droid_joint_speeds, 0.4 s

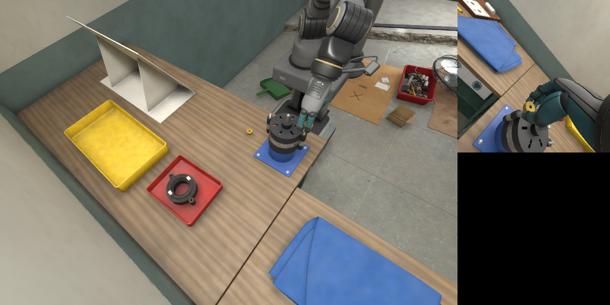R joints -33 25 -6 68 -18 55 34, 561 232 977, 0 -1 -100, 100 0 0, 13, tips 13 25 104, 20 52 105, 5 50 105. Torso joints 402. Base. Camera 928 333 1420, -37 -40 -84, -62 78 -10

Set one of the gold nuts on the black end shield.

[0.00, -0.01, 0.00, 0.06, -0.01, -0.04, 0.01, 1.00, 0.000, 0.000, 0.000, 0.000, 0.000, 0.000, 0.000, 0.000, 0.000, 0.000, 0.000, 0.000, 0.000]
